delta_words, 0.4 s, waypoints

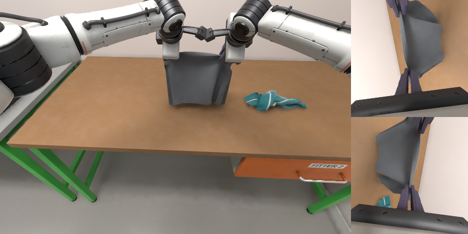R 179 278 593, 5 68 73, 4 -73 68, 8. L -4 276 604, 5 69 72, -5 72 -69, 7. Base. Head 3 46. Camera 1333, 0 72 70, 100 0 0

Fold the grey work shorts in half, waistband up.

R right 20 up 1 away 4 tipaway 4 close 4 L right 20 up 2 away 3 tipaway 5 ccw 1 tipright 1 close 1 B500500500 E499501
